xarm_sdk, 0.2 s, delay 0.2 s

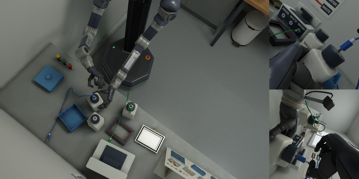R 663 -82 224, 92 12 -37, -13 99 0, 14, tips 17 27 106, 17 67 108, 6 44 74, -10 40 66, -21 39 59. L 693 -68 92, 58 -79 -19, -81 -59 -1, 89, tips 14 8 123, 20 -99 126, 5 -94 126, -12 -95 122, -28 -96 106. Base. Camera 1124 158 1652, -35 0 -94, -27 96 10
right.set_servo_cartesian([662.8, -82.1, 224.1, -179.7, 68.0, -172.2])
right.set_gripper_position(123)
right.move_thumb(17.4, 26.7, 106.5)
right.move_index(17.5, 67.4, 107.9)
right.move_middle(6.3, 43.7, 74.1)
right.move_ring(-10.0, 40.3, 66.0)
right.move_little(-21.5, 39.2, 59.1)
left.set_servo_cartesian([692.9, -67.9, 91.8, -177.4, -78.8, -56.5])
left.set_gripper_position(792)
left.move_thumb(14.4, 7.8, 123.1)
left.move_index(20.3, -98.8, 126.4)
left.move_middle(4.9, -94.4, 125.8)
left.move_ring(-12.4, -95.2, 121.6)
left.move_little(-28.0, -95.8, 106.5)
base.move(0.0, 0.0, 0.0)

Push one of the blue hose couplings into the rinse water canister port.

right.set_servo_cartesian([662.9, -82.5, 224.1, -179.9, 68.0, -172.3])
right.set_gripper_position(125)
right.move_thumb(17.6, 26.9, 106.4)
right.move_index(16.6, 67.5, 107.8)
right.move_middle(6.3, 43.7, 74.2)
right.move_ring(-10.1, 40.3, 65.8)
right.move_little(-21.3, 39.0, 58.5)
left.set_servo_cartesian([688.3, -68.9, 87.3, -171.0, -80.1, -63.0])
left.set_gripper_position(686)
left.move_thumb(14.8, -3.5, 126.0)
left.move_index(21.6, -96.2, 127.1)
left.move_middle(3.8, -85.9, 125.8)
left.move_ring(-12.3, -95.8, 121.6)
left.move_little(-27.3, -95.0, 107.3)
base.move(-0.1, -0.1, 0.0)
